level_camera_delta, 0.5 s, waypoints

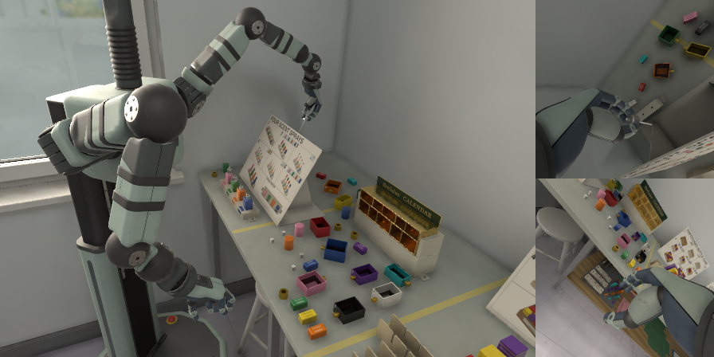R -111 608 549, -1 100 -1, 93 1 38, 48, tips 13 9 105, 20 69 105, 6 70 105, -8 33 55. L 158 415 1333, -46 88 -14, -73 -46 -51, 12, tips 12 -28 104, 20 -53 105, 5 -51 105, -8 -36 47. Base. Camera 708, 1 46 89, 100 -2 0

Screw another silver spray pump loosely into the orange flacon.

R500500500500500500501t500500500i500499500m500500500r500500500 L467453474493580501489t502490497i498508497m500502499r500500500 B500500500
